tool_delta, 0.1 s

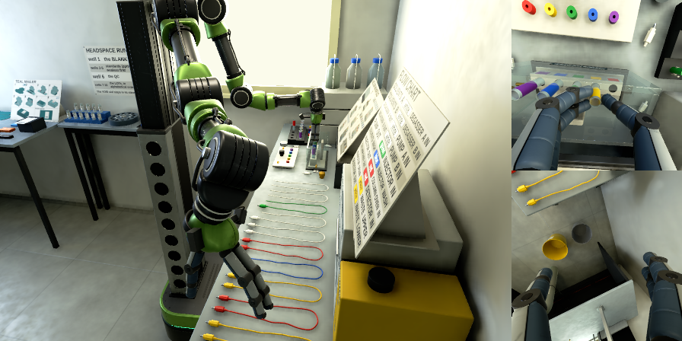R -66 434 381, 13 95 -29, 86 -26 -45, 126, tips 0 -75 146, 12 74 147, -12 74 147. L 281 651 1558, 0 100 0, 22 0 98, 12, tips 0 15 146, 12 -14 146, -12 -14 147. Base. Camera 757, -2 47 88, 100 3 0

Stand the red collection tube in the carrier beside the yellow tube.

R500500500 L500500500500500500501t500500500i500499500m500500500 B500500500
